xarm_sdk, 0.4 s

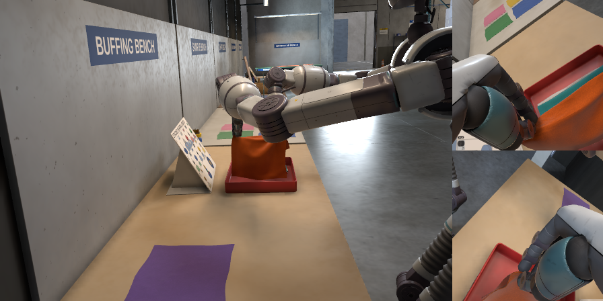R 596 -341 227, -1 -1 -100, -21 98 0, 0, tips 23 51 152, 30 70 154, 6 72 154. L 782 -297 229, 1 0 -100, -21 98 0, 0, tips 21 -54 151, 29 -67 154, 6 -66 153. Base. Camera 272 1367 586, 31 -92 -24, -95 -31 -5
right.set_servo_cartesian([595.8, -340.8, 226.9, -179.8, -0.5, -167.6])
right.set_gripper_position(0)
right.move_thumb(23.2, 51.0, 151.8)
right.move_index(30.0, 70.1, 153.6)
right.move_middle(6.0, 72.1, 154.4)
left.set_servo_cartesian([781.8, -296.9, 228.8, 179.9, 0.4, -167.7])
left.set_gripper_position(0)
left.move_thumb(21.3, -54.2, 150.7)
left.move_index(29.5, -67.0, 154.0)
left.move_middle(5.9, -66.3, 153.2)
base.move(0.0, 0.0, 0.0)

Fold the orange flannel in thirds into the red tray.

right.set_servo_cartesian([593.7, -328.4, 208.5, -179.8, -0.5, -167.6])
right.move_thumb(22.7, 62.1, 147.5)
right.move_index(29.8, 62.0, 150.4)
right.move_middle(6.2, 67.5, 152.5)
left.set_servo_cartesian([779.1, -285.1, 210.1, 179.9, 0.4, -167.7])
left.move_thumb(23.5, -64.2, 146.7)
left.move_index(29.1, -58.6, 150.8)
left.move_middle(6.5, -64.0, 151.6)
